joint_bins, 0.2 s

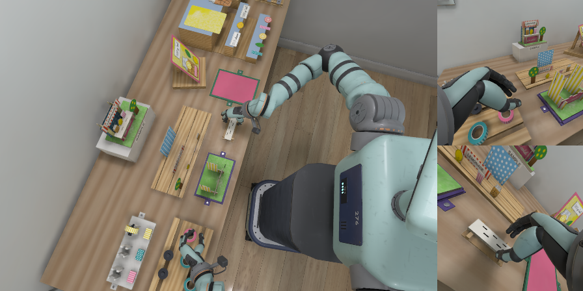R joints 16 65 -33 125 48 -80 89, 416 -299 866, 1 4 -100, 99 -15 0, 39, tips 12 13 105, 18 65 105, 3 65 105. L joints 36 61 -37 114 79 -49 67, 477 144 965, -9 -64 -77, -99 15 0, 15, tips 12 -26 105, 18 -53 105, 4 -53 105. Torso joints 284. Base. Camera 415 85 1809, 4 -28 -96, -99 -15 0

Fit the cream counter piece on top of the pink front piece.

128 121 124 124 120 128 128 125 128 128 128 128 128 128 128 128 128 128 128 128 128 128 128 128 48 128 128 128 128 128 128 128 128 128 128 128 128 128
